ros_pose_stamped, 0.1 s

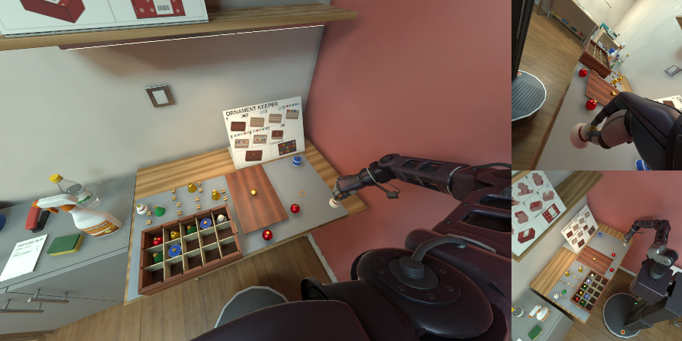R 331 -444 134, 3 5 -100, 34 94 6, 2, tips 12 29 105, 13 49 106, 6 37 58, -8 34 51, -18 34 46. Base. Head -20 50. Camera 122 -31 703, 60 -22 -77, -34 -94 0
pose: {position: {x: 0.3308, y: -0.4437, z: 0.1343}, orientation: {x: 0.171, y: 0.985, z: 0.028, w: 0.010}}
gripper: {position: 0.0016}
thumb: {thumb_x: 0.0125, thumb_y: 0.0290, thumb_z: 0.1050}
index: {index_x: 0.0132, index_y: 0.0495, index_z: 0.1056}
middle: {middle_x: 0.0057, middle_y: 0.0370, middle_z: 0.0575}
ring: {ring_x: -0.0079, ring_y: 0.0342, ring_z: 0.0514}
little: {little_x: -0.0179, little_y: 0.0341, little_z: 0.0459}
base: {forward: 0.0000, left: 0.0000, turn_left: 0.000}
head: {pan: -0.350, tilt: 0.874}

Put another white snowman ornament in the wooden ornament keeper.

pose: {position: {x: 0.3359, y: -0.3884, z: 0.1503}, orientation: {x: 0.182, y: 0.983, z: 0.032, w: 0.006}}
gripper: {position: 0.0000}
thumb: {thumb_x: 0.0135, thumb_y: 0.0356, thumb_z: 0.1031}
index: {index_x: 0.0139, index_y: 0.0440, index_z: 0.1039}
middle: {middle_x: 0.0057, middle_y: 0.0369, middle_z: 0.0580}
ring: {ring_x: -0.0079, ring_y: 0.0343, ring_z: 0.0513}
little: {little_x: -0.0178, little_y: 0.0341, little_z: 0.0458}
base: {forward: 0.0001, left: 0.0000, turn_left: 0.000}
